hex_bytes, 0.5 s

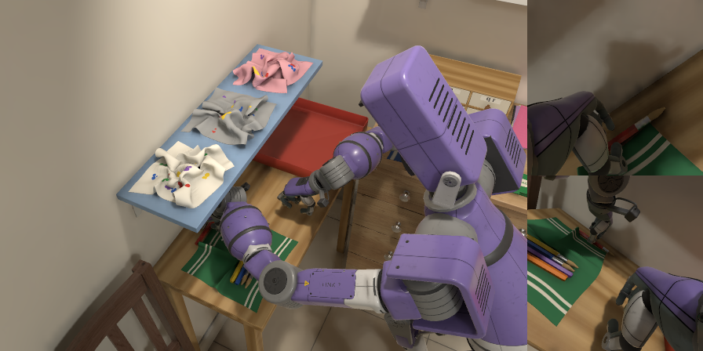R 49 1113 888, 0 100 0, -89 0 46, 14, tips 18 26 107, 17 68 108, 7 43 74, -10 41 66. L -214 1155 867, 0 100 0, 89 0 -46, 12, tips 17 -27 106, 18 -66 108, 6 -43 74, -10 -40 66. Base. Camera 1168, -3 73 68, 100 4 0

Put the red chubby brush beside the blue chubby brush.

800800800800800800D868008008008008008008008008008008008008007E58C080F800800DEC800800800800800800800800800800800800800800800
